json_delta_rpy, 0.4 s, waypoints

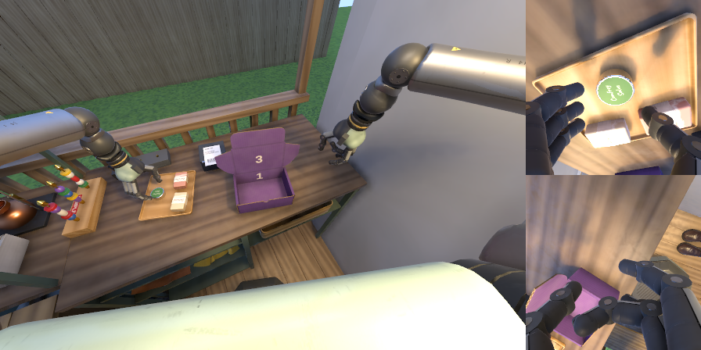R 524 -306 204, 14 11 -98, -75 -63 -18, 6, tips 0 -45 145, 23 15 147, 0 -21 98, -23 14 147. L 559 384 67, -9 -21 -97, 90 -43 1, 65, tips 0 41 145, 23 -40 146, 0 -41 146, -23 -40 146. Base. Head -7 53. Camera 128 -9 657, 59 -8 -80, -12 -99 0

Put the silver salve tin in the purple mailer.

{"right": {"position": {"x": 0.7, "y": 0.0, "z": -0.4}, "rotation": {"roll": 0.1, "pitch": 0.0, "yaw": 0.0}, "thumb": {"thumb_x": 0.0, "thumb_y": -0.5, "thumb_z": 0.0}, "index": {"index_x": 0.0, "index_y": -0.2, "index_z": 0.0}, "middle": {"middle_x": 0.0, "middle_y": -0.2, "middle_z": 0.1}, "ring": {"ring_x": 0.0, "ring_y": -0.6, "ring_z": 0.5}}, "left": {"position": {"x": 2.0, "y": -1.7, "z": -38.0}, "rotation": {"roll": 0.5, "pitch": 0.1, "yaw": 0.0}, "thumb": {"thumb_x": 0.0, "thumb_y": -0.4, "thumb_z": 0.0}, "index": {"index_x": 0.0, "index_y": -0.3, "index_z": -0.1}, "middle": {"middle_x": 0.0, "middle_y": -0.5, "middle_z": -0.1}, "ring": {"ring_x": 0.0, "ring_y": -0.3, "ring_z": -0.2}}, "head": {"pan": -0.1, "tilt": 0.1}}
